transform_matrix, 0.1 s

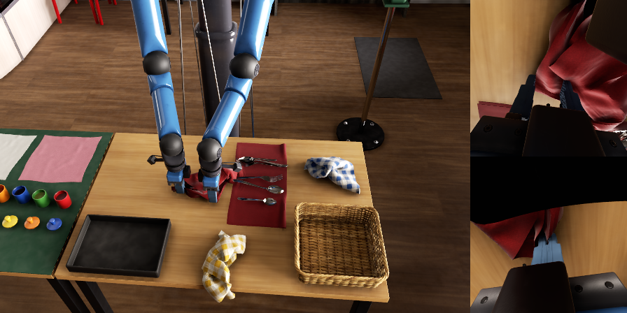R 533 -62 14, 0 1 -100, 100 0 0, 3. L 550 63 17, 0 0 -100, -100 1 0, 40. Base. Camera 1457 268 1156, -69 -9 -72, -10 99 -3
right matrix: -0.002 1.000 0.005 0.533 1.000 0.002 0.006 -0.062 0.006 0.005 -1.000 0.014; gripper: 0.003
left matrix: -0.005 -1.000 -0.004 0.550 -1.000 0.005 -0.005 0.063 0.005 0.004 -1.000 0.017; gripper: 0.040
base: 0.000 0.000 0.000

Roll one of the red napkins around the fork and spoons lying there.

right matrix: -0.002 1.000 0.002 0.533 1.000 0.002 0.004 -0.063 0.004 0.002 -1.000 0.011; gripper: 0.000
left gripper: 0.043
